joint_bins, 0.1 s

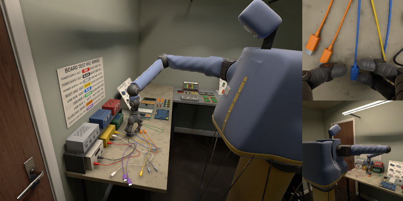R joints 89 46 -114 107 -67 -8 98, 694 -283 9, 0 0 -100, 62 79 0, 19, tips 0 -21 159, 15 20 161, -15 20 160. Torso joints 797. Base. Camera 531 771 739, 4 -92 -38, -100 -6 5

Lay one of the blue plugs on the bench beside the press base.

127 128 128 127 129 128 128 31 128 128 128 128 128 128 128 128 128 128 128 128 128
